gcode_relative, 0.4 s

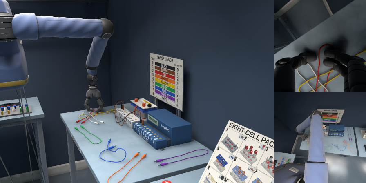R 629 181 2, 0 0 -100, 81 -58 0, 16, tips 0 -20 159, 15 19 160, -15 19 160. Base. Camera 89 -1854 690, 39 89 -25, 91 -41 -2

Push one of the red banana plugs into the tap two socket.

G91 G1 X0.0 Y1.3 Z-1.5 A-0.3 B0.4 C0.0 S6.6
M100 (thumb) 0.0 5.4 -0.2
M100 (index) 0.0 -5.2 -0.5
M100 (middle) 0.0 -5.3 -0.3
